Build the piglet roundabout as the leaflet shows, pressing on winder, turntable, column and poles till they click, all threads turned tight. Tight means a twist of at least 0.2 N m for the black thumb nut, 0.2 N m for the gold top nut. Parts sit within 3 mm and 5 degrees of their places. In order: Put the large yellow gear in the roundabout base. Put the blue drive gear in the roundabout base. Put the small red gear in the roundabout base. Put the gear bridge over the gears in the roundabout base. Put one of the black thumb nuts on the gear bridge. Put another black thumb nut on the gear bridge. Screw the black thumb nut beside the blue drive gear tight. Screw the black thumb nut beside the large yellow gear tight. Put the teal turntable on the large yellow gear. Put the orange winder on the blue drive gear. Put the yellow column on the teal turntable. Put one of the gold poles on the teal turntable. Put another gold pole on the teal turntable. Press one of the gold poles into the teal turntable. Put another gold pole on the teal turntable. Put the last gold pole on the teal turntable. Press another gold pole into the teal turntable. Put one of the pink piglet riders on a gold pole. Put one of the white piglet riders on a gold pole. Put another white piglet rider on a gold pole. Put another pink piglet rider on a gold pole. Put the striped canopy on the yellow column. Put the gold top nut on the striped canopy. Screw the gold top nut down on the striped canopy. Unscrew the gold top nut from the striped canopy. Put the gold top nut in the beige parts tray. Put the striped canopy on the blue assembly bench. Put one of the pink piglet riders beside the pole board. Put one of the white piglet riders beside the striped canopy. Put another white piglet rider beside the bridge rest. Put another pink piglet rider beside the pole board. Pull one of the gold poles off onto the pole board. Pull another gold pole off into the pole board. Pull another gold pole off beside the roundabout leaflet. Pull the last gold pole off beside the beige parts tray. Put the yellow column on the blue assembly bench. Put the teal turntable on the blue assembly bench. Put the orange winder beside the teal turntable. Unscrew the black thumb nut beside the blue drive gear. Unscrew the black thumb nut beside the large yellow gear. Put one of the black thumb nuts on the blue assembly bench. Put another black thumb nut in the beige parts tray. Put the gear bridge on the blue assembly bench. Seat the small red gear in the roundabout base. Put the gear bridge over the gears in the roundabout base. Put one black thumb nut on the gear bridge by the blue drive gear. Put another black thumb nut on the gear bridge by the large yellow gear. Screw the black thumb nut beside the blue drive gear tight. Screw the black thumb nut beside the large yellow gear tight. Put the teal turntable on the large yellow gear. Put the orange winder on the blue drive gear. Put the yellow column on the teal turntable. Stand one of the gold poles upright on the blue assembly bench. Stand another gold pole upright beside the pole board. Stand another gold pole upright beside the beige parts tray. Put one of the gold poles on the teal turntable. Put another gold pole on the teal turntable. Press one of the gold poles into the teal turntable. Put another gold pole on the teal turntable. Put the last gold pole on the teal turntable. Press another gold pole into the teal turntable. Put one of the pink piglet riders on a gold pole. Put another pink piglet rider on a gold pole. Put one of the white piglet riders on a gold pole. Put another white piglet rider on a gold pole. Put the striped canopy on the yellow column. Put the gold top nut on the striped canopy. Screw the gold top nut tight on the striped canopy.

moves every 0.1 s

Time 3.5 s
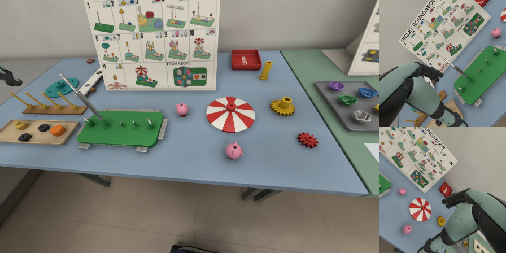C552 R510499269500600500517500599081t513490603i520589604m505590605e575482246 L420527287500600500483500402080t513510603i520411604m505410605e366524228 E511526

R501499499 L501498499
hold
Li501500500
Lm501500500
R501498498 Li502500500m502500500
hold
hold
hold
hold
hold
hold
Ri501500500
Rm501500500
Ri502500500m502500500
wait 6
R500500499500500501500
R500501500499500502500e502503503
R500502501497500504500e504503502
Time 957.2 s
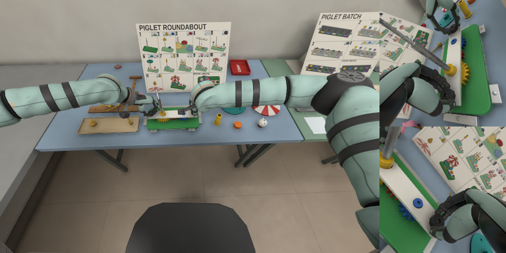C557 R504615343499600499492501600020t513523604i521555606m505556605e578550300 L457615341499600499418499443020t513477604i520445605m505443605e386550281 E501546

R501498499501526499500 L500497500501525499500
L501497500500509499500
R501497499t502509498i499495498m500494498
Rt502507498i499496498m500495498
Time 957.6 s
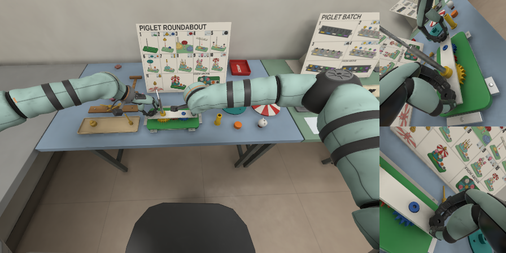C557 R504615343500600500507500600020t513523604i521555605m505556605e573550301 L457615341500600499410500456020t513477604i520445605m505444605e387553282 E501546

hold
Ri499496499
R501497498t501508498
R501496498
hold
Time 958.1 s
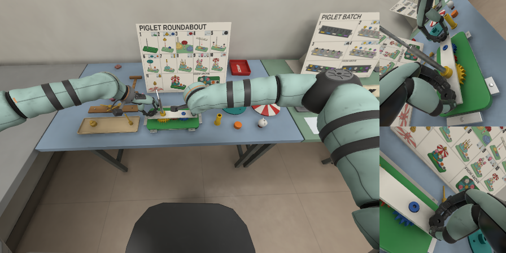C557 R504615343500600500507500600021t513523604i520556605m505556605e573550301 L457615341500600499410500456020t513477604i520445605m505444605e387553282 E501546

Rt501509498i499495499
Rt501510498i499494499m500494498
Rt501511497i499494498 Li499506498m500505498
R501497498500498500500t501505499i499497499m500497499 L500498499501498500500t500494498i500503499m500502499
R501497498500495500500t500499500i500501500m499500500 L501498499501495500500t500501500i500499500m500499500
R501497499500483500500i500501500m500501500 L500498499500482501500
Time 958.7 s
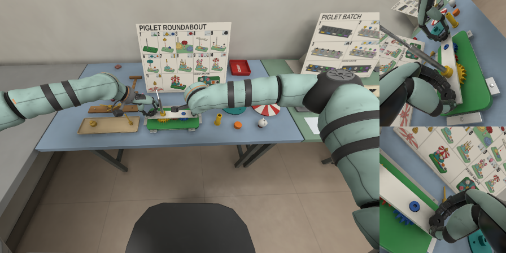C557 R504615343500600500503500600022t513523604i520557605m505557605e574550301 L457615341500600500412500453021t513478604i520445605m505443605e386553281 E501546

R501497499500466500500t500498500i500501500m500502500 L500498499499465501500t500502500i500498500m500499500e499494499
R501498498500455500500t500498500i500502500m500502500 L501499498500456500500t500502500i500498500m500498500
R501499498500451501500t500497500i500503500m500503500 L501498499501452500500t500504500i500497500m500497500
R501499499499451501500t500498500 L501498500501451500500
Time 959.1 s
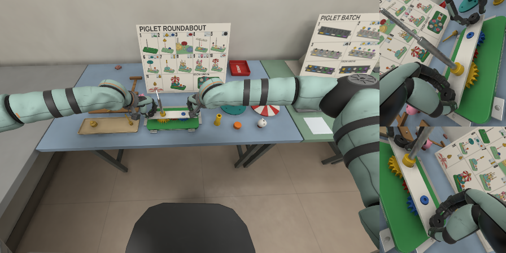C557 R504615343501600499445501583027t513520604i520559606m505560606e584551299 L457616342500600499455499411027t513480604i521441605m505440605e386552282 E501546

R501499500500453501500 L501498500501451500500i499498500
R501498501500454501500i500501500 L501498500501452501500
R501498501500452501500t500499500 L501498499500451501500i500499500
R500498499499452502500 L501498498500453501500e534502525
